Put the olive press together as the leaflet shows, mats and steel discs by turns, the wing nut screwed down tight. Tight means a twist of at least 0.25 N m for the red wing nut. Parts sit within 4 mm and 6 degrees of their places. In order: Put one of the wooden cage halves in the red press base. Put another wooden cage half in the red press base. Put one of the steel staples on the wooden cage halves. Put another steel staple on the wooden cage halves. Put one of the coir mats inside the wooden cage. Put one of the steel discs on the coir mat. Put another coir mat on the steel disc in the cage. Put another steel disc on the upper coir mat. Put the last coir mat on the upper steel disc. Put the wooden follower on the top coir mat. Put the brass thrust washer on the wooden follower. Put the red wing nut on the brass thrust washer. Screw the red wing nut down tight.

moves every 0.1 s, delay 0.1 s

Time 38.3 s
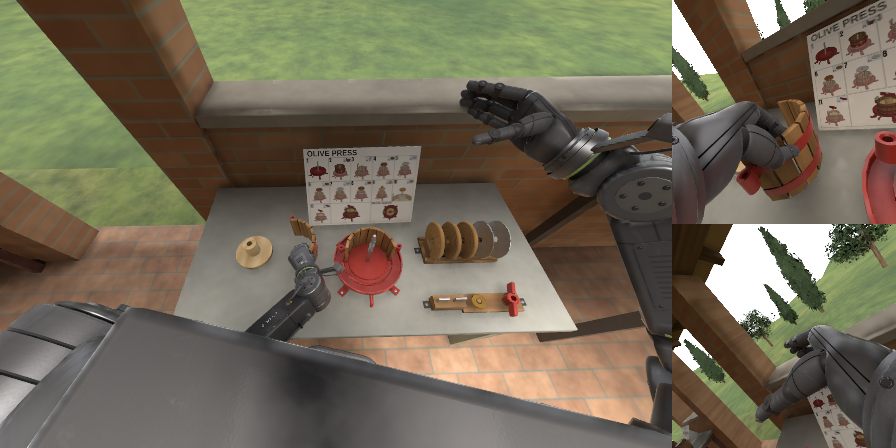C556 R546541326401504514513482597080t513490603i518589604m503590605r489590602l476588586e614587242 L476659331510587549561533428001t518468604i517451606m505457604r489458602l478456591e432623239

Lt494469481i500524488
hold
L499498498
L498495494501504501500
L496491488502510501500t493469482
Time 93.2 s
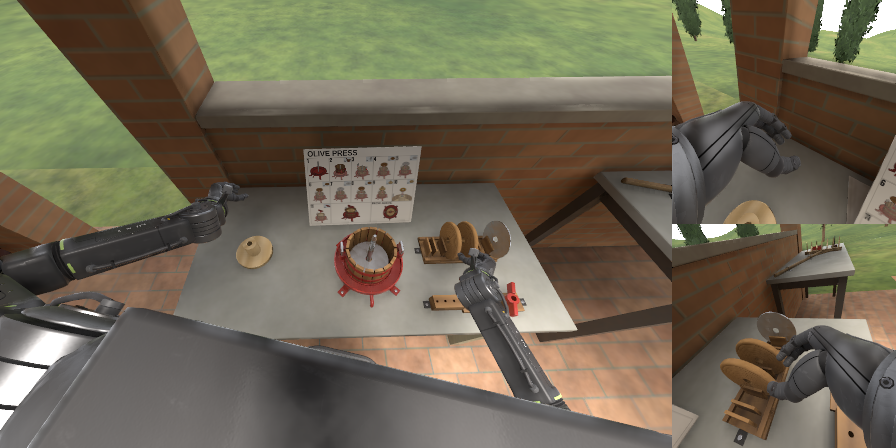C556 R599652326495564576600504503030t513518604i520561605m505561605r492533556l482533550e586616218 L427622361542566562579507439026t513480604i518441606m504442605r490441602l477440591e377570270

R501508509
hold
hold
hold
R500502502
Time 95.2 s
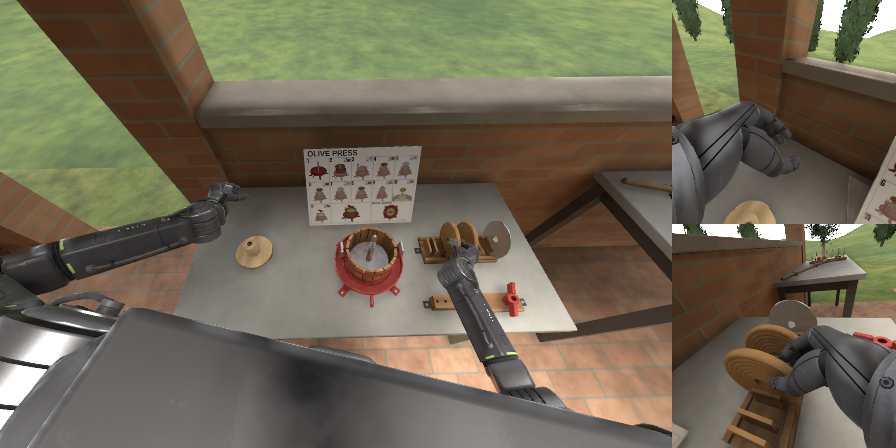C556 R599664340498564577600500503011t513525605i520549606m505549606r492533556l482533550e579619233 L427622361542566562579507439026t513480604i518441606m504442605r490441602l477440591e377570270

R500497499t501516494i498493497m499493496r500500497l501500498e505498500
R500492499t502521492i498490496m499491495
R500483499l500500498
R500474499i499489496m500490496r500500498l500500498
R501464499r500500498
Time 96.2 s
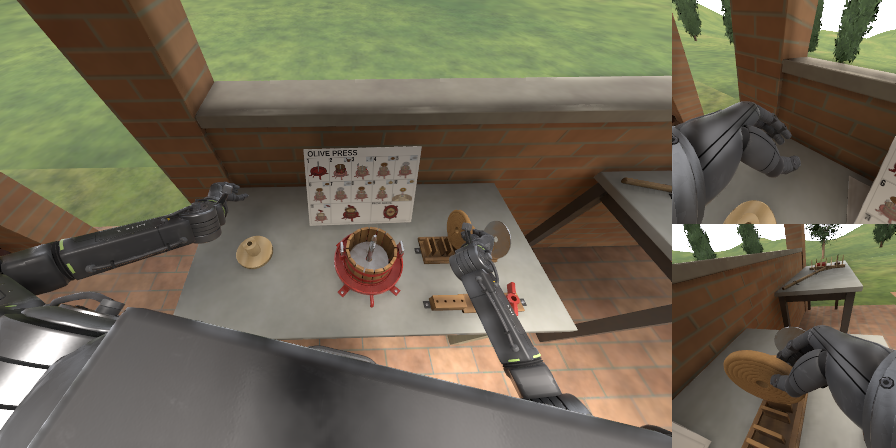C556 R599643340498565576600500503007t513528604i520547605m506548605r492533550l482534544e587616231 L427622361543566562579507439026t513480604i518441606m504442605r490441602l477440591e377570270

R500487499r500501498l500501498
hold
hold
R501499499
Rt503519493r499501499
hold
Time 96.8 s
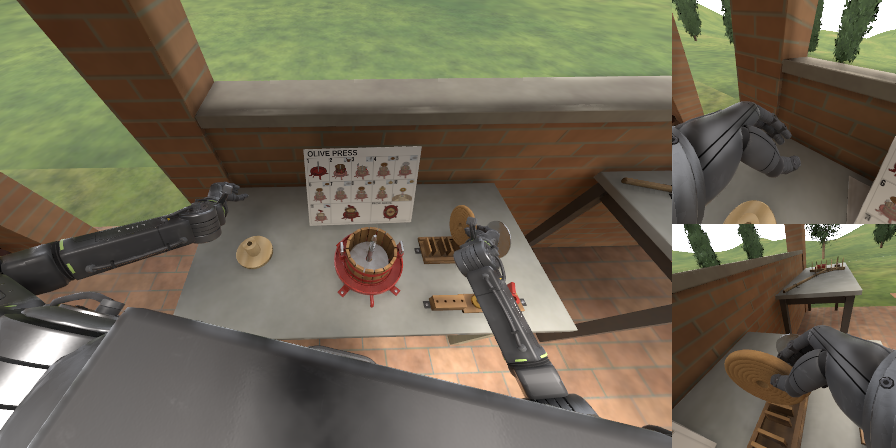C556 R599639340498564576600500503007t513528604i520547605m506548605r492534548l482535543e587615231 L427622361542566562579507439026t513480604i518441606m504442605r490441602l477440591e377570270

R497498501500500502500
R491495504500499505500
R480489509500499512500
R467482516499499520500e491502523
R456476522498500528500e485503533
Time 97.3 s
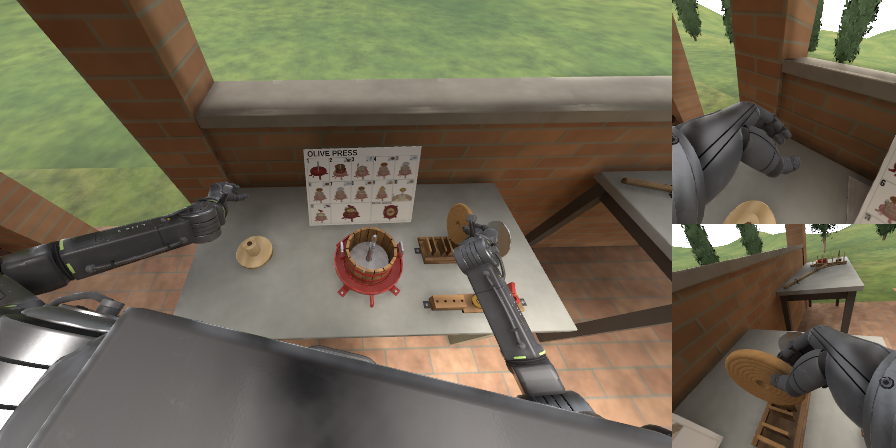C556 R595637342492564576600509503007t513528604i520548605m506548605r491535547l482535543e585616234 L427622361542566562579507439026t513480604i518441606m504442605r490441602l477440591e377570270

R448473526497499532500e480502540
R445473525497499534500e475502540
R443473521498498535500e500489537
R446477511498499536500e521481528
R450482500497499537500e530479516
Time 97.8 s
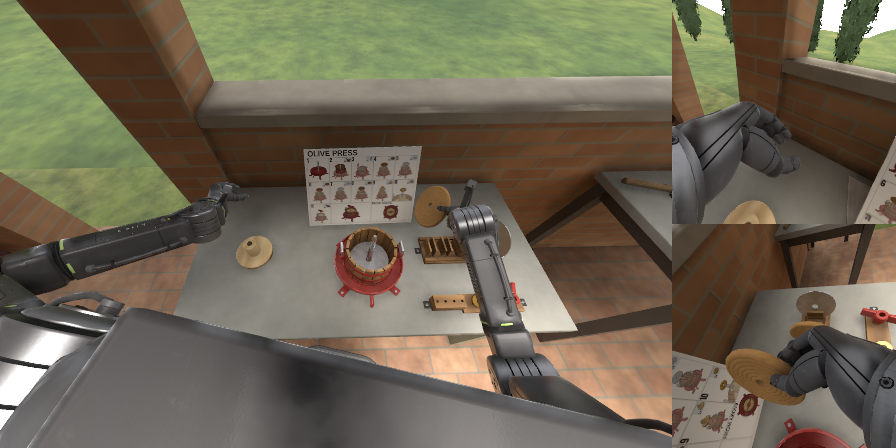C556 R572627352462556574584553503007t513527604i520548605m506548605r491535547l482535543e582614249 L427622361542566562579507439026t513480604i518441606m504442605r490441602l477440591e377570269

R454489486497499537500e528485501
R455494473497499538500e520494486
R456498461497499538500e509505470
R457502451496498539500e498513456
R458505445497498539500e491516445
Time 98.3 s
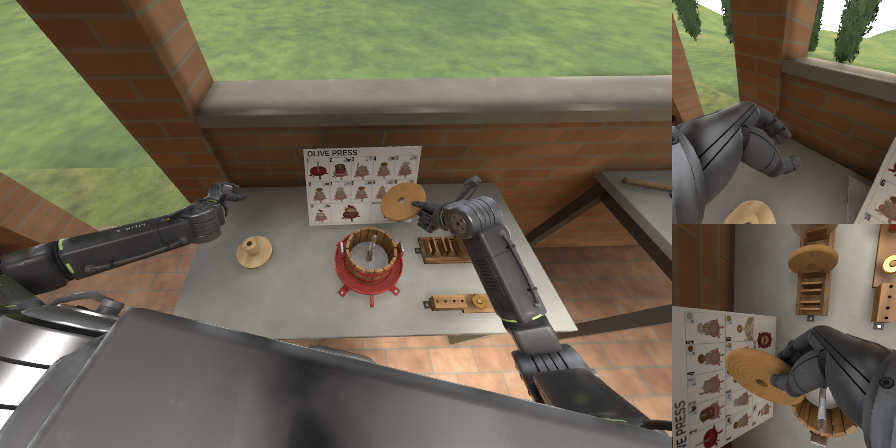C556 R550622344438531572545590500007t513527604i520548605m506548605r491535547l482535543e588613243 L427622361543566562579507439026t513480604i518441606m504442605r490441602l477440591e377570269

R459507442497498539500e481518439
R466510450498499532500
R478515466499500522500
R489515482499500512500
hold
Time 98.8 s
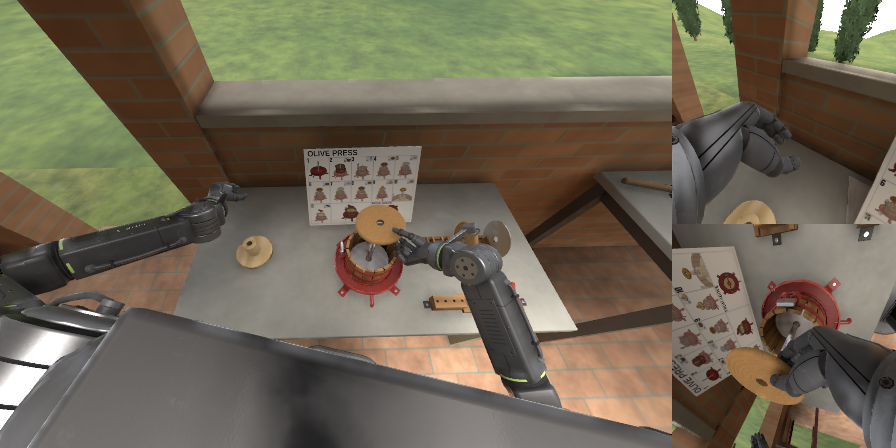C556 R535625325429502571500600497007t514527604i520548605m506548605r491535547l482535543e582618223 L427622361543566562579507439026t513480604i518441606m504442605r490441602l477440591e377570270

R499505497
hold
hold
Rt501519493m499491495r500501500
hold
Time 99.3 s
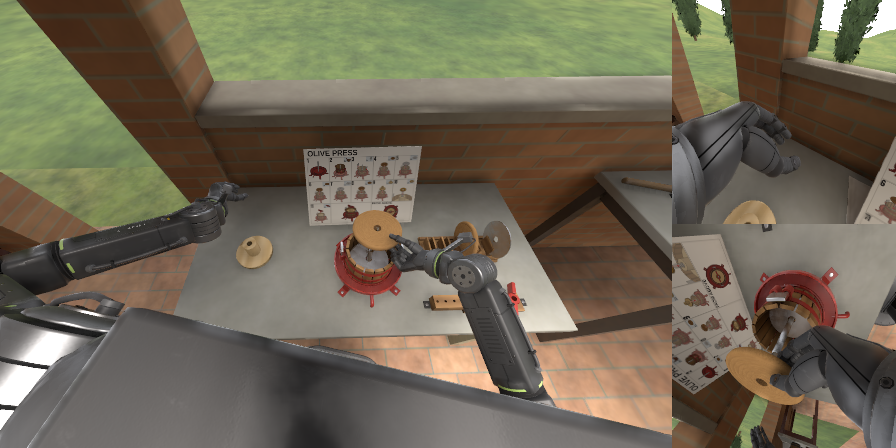C556 R535627324429501571498600496007t514527604i520548605m506548605r491535547l482535543e581618222 L427622361542566562579507439026t513480604i518441606m504442605r490441602l477440591e377570270

hold
R501501499501500500500
R501504499502500500500
R501509499504500500500
R500513499506500500500
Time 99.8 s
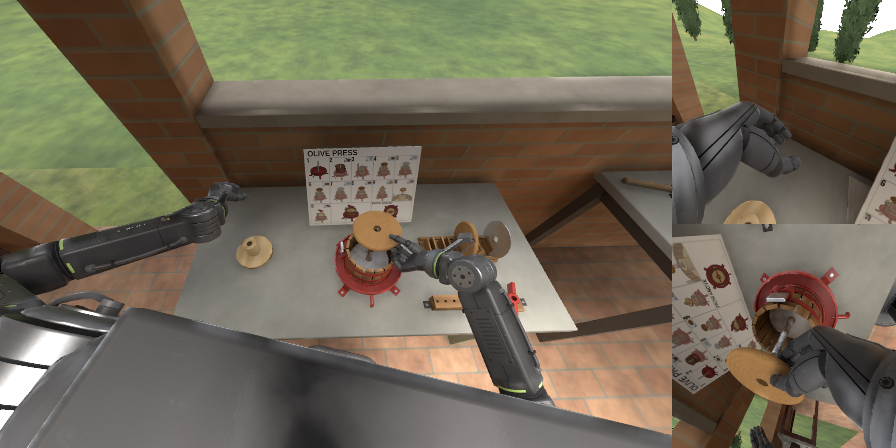C556 R535628324429500570498600498007t513527604i520548605m506547605r491536547l482535543e581618221 L427622361543566562579507439026t513480604i518441606m504442605r490441602l477440591e377570270

R500516498506500499500
R501517498505500499500
R501515498
R501515498
R500514499
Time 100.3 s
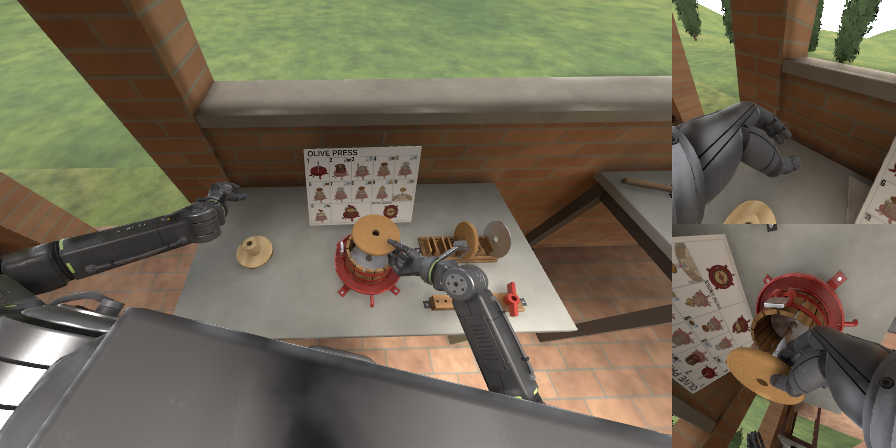C556 R535635324429496570499600504007t513527604i520547605m506547605r491536547l482535543e580619218 L427622361543566562579507439026t513480604i518441606m504442605r490441602l477440591e377570270

R500515499
R500515499496500496500
R501514499492500491500
R501511499489500489500
R501508499490501490500
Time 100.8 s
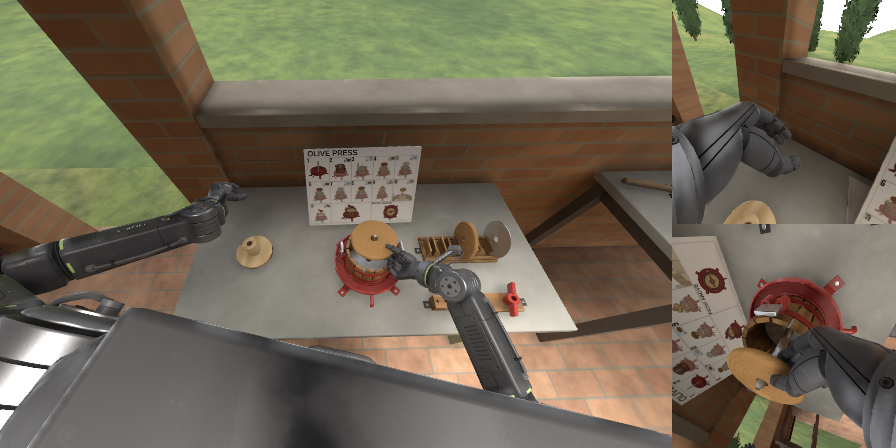C556 R535641324429504570505600499007t513527604i520547605m506547605r491536547l482535543e578619220 L427622361542566562579507439026t513480604i518441606m504442605r490441602l477440591e377570270

R501504499493501493500
hold
Rt500520492i499492497
hold
hold
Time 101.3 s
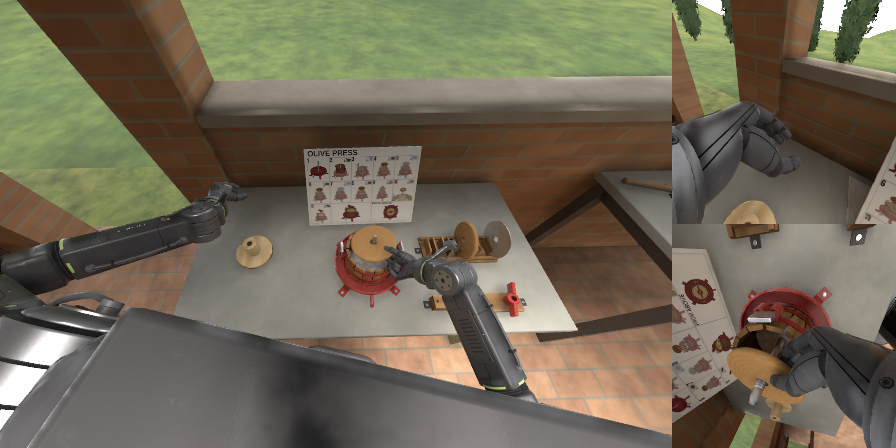C556 R535644324430515570512599491007t513527604i520547605m506548605r491536547l482535543e578620222 L427622361543566562579507439026t513480604i518441606m504442605r490441602l477440591e377570270

Rt500510497i499496499m499495498
Rt501500500i499500500m500499500
Rt501499500i499501500m500501500
Rt501499500i500502500
R501499498t500499500i500502500m500502500
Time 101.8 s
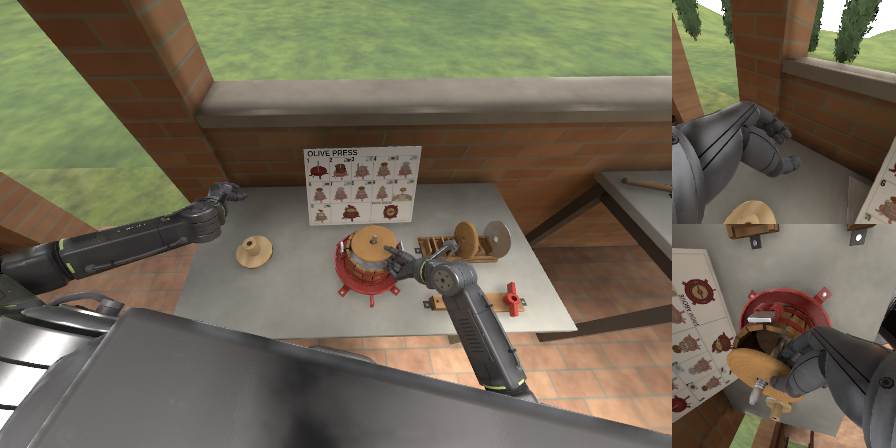C556 R535644324430515570512599491011t513525604i520549605m506549605r491536547l482535543e578620222 L427622361543566562579507439026t513480604i518441606m504442605r490441602l477440591e377570270

R502499498t500498500i500503500m500502500
R505499495t500496500i500506500m500507500r500500502l500499503
R508498491r500499503
R516496484t500499500m499504500r500498506l500498505
R524495479501499499500t499502500i500500499m499500500l500500503
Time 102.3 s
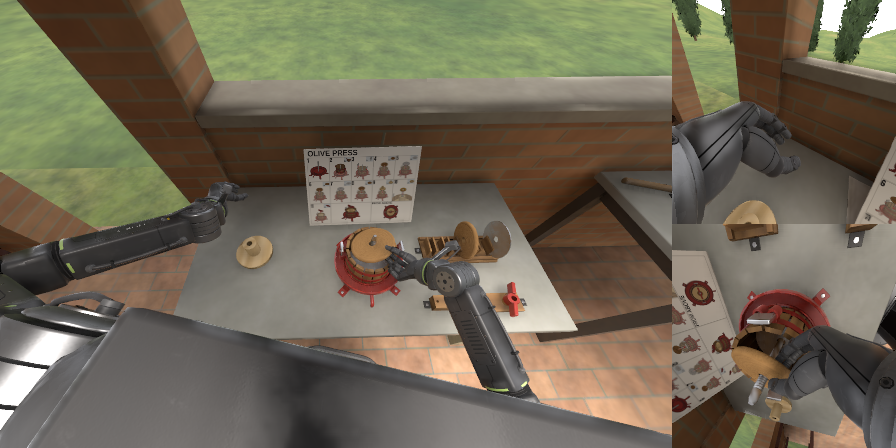C556 R537643321430515570512599491022t513521604i520556605m506557605r492535550l482534546e580619219 L427622361543566562579507439026t513480604i518441606m504442605r490441602l477440591e377570270

R537496480501499494500i500499500r500499504
R547498485502499488500l501500501
R558500494502500480500t500501500e531480492
R565502501503500474500r500500501l500500501e531480498
R569503505503500470500l500500501e529481501
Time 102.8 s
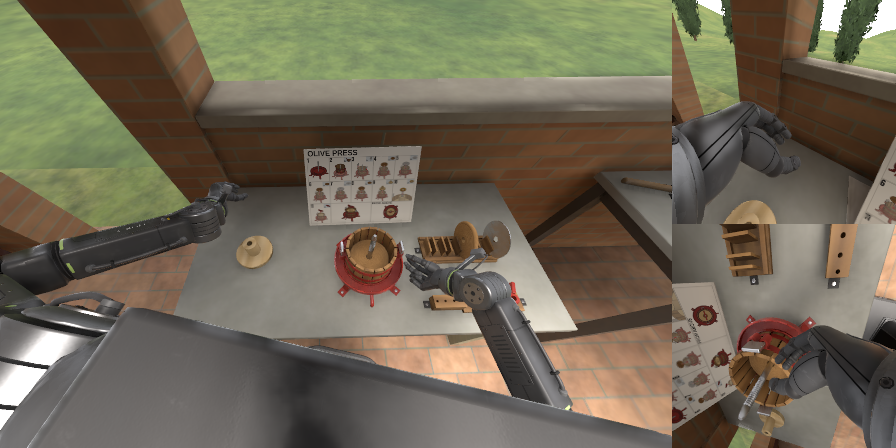C556 R555643317433525570528596493019t512523605i520555605m505555605r492533554l482533548e592612213 L427622361543566562579507439026t513480604i518441606m504442605r490441602l477440591e377570270

R570504506503500469500l500500501e525482501
R571504506504500469500r500500501e522484501
R571504506504500469500e519485501
R571505506504500469500l500500501e516487502
R570504506503500469500e512489503
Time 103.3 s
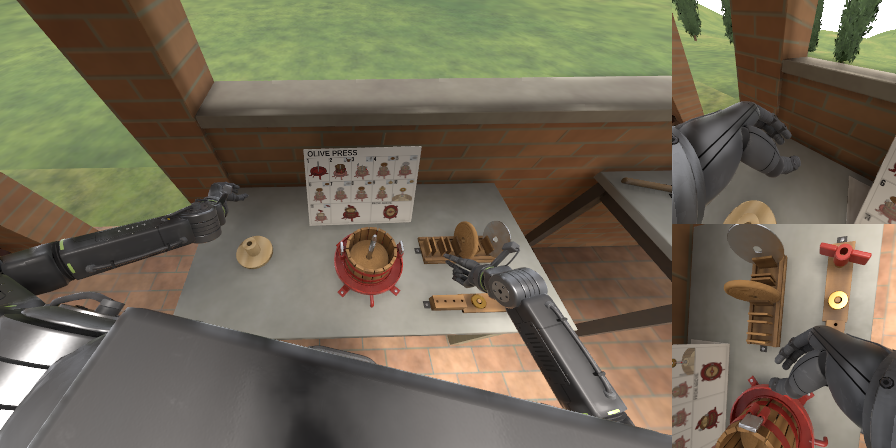C556 R585645319449548571567574498019t512523605i520555605m505555605r492533556l482533549e601604214 L427622361542566562579507439026t513480604i518441606m504442605r490441602l477440591e377570270

R570505506503501469500e509492503
R570505506503501468500e506495504
R570506506504501468500e504498506
R570506506504500468500
R569506506504500469500
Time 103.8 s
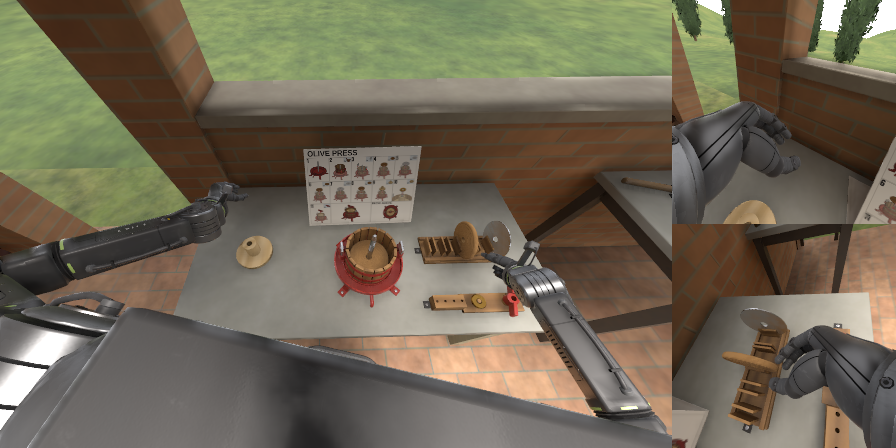C556 R616648322474562574593537501019t512523605i520555605m505555605r492533556l482533550e605602215 L427622361542566562579507439026t513480604i518441606m504442605r490441602l477440591e377570270

R566507507503500470500
R552511510503501476500
R535515514502501483500
R518515515501501491500
R506513514
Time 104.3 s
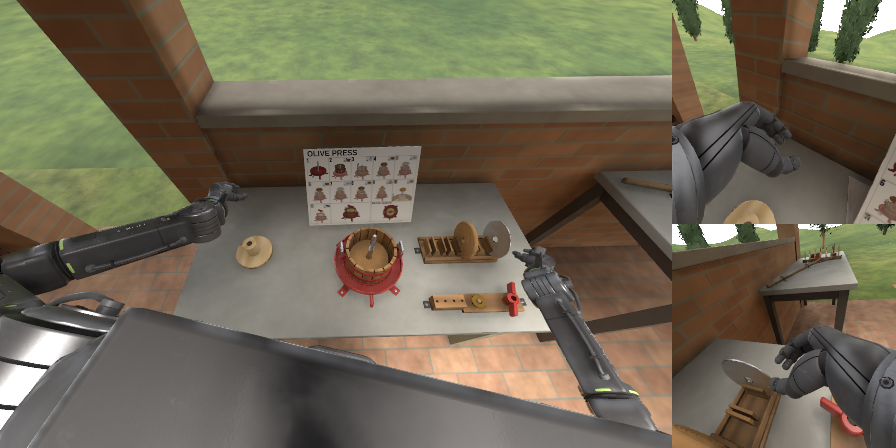C556 R640652327497564577600502503019t512523605i520555605m505555605r492533556l482533550e601606223 L427622361542566562579507439026t513480604i518441606m504442605r490441602l477440591e377570270

Re495504514
R499504504
hold
hold
hold
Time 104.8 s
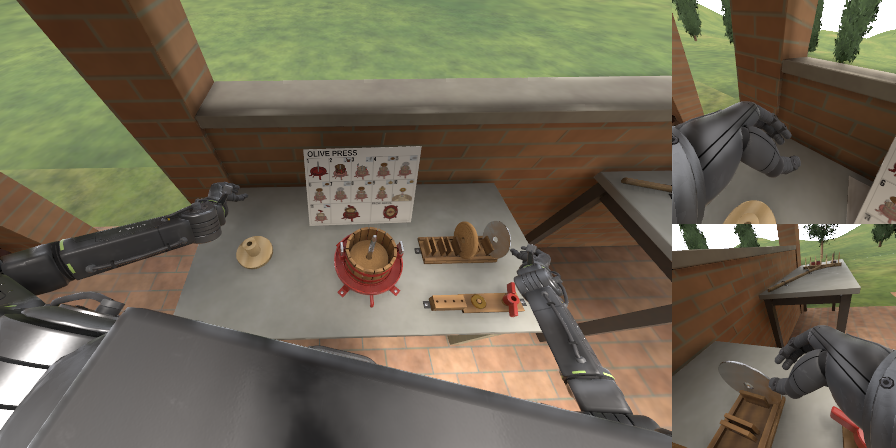C556 R641656330498564577600500502019t512523605i520555605m505555605r492533556l482533550e599607226 L427622361542566562579507439026t513480604i518441606m504442605r490441602l477440591e377570270

hold
R500502502
R500505506
R500511513
R500516518
R500518521
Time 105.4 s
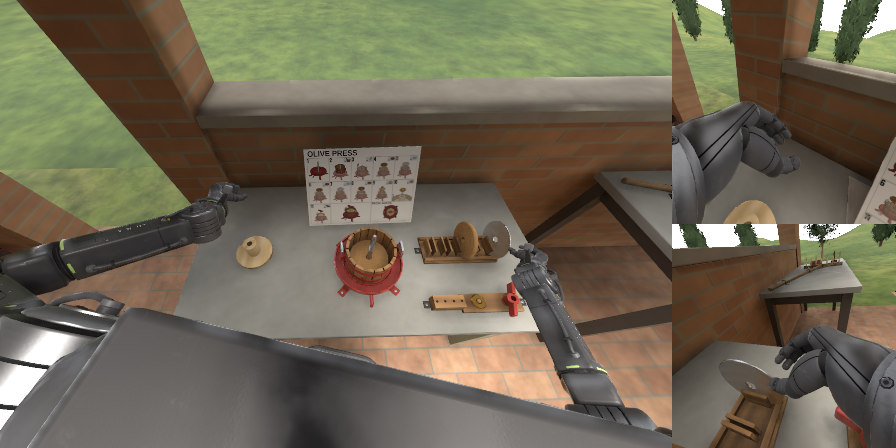C556 R641658333498564577600500502019t512523605i520555605m505555605r492533556l482533550e597609232 L427622361542566562579507439026t513480604i518441606m504442605r490441602l477440591e377570270

R499517521t500503500i500497500m500497500
R498513516t500505500i500494500m500495500
R498509511t500505500m500495500
Rt500505500i500494500m500495500
Rt500505500i500494500m500495500
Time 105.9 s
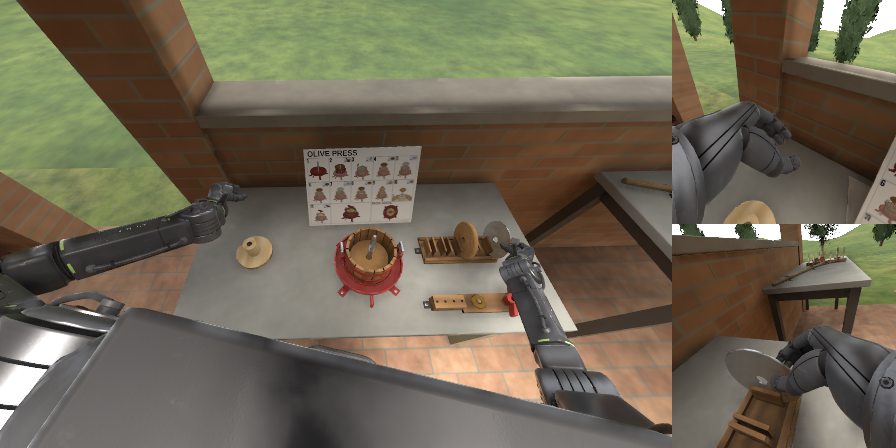C556 R640664341498564577600501502009t513528605i520550606m505551605r492533556l482533550e593611241 L427622361542566562579507439026t513480604i518441606m504442605r490441602l477440591e377570269

Rt500505500i500494500m500495500
Rt500505500i500494500m500495500
Ri500497500m500495500
Rt501514494i498492496m500494496r500500499l501500499
Rt504528485i496486493m499489492r500500497l501500498
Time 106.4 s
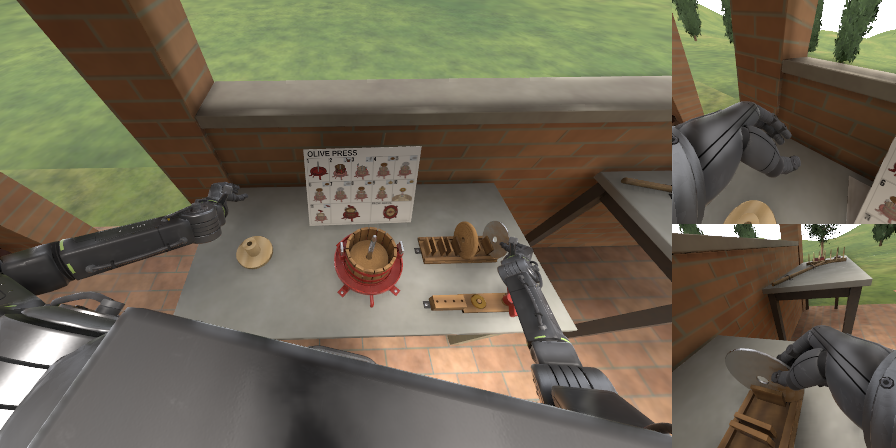C556 R640665341498564577600500502000t513532605i521544606m505544606r492533556l482533550e593611241 L427622361542566562579507439026t513480604i518441606m504442605r490441602l477440591e377570270

Rt506537475i494481489m498484488
Rt506535478m499485490l500500498
R500499499i496479489m499484490r500500498l500500498
R500496499r500500498
R500491499i494480489r500500498l501500498
